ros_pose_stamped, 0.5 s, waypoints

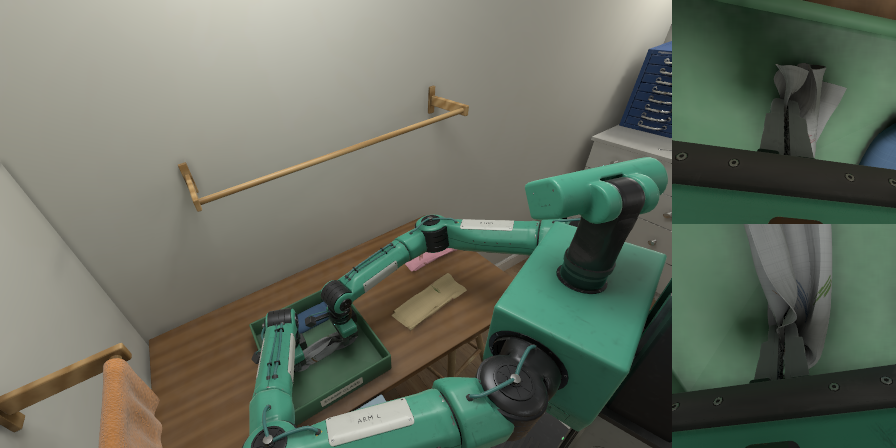R 532 223 805, 0 0 -100, 95 -30 0, 3. L 583 381 808, 1 0 -100, 95 -32 1, 2. Base. Camera 29 605 1730, 61 -52 -60, -71 -69 -13
right_pose: {position: {x: 0.5316, y: 0.2226, z: 0.8045}, orientation: {x: 0.807, y: 0.591, z: 0.003, w: 0.001}}
right_gripper: {position: 0.0034}
left_pose: {position: {x: 0.5831, y: 0.3808, z: 0.8076}, orientation: {x: 0.811, y: 0.585, z: 0.004, w: 0.001}}
left_gripper: {position: 0.0025}
base: {forward: 0.0000, left: 0.0000, turn_left: 0.000}

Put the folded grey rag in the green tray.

right_pose: {position: {x: 0.5371, y: 0.2205, z: 0.8039}, orientation: {x: 0.807, y: 0.590, z: 0.003, w: 0.000}}
right_gripper: {position: 0.0164}
left_pose: {position: {x: 0.5885, y: 0.3795, z: 0.8059}, orientation: {x: 0.811, y: 0.585, z: 0.003, w: 0.001}}
left_gripper: {position: 0.0160}
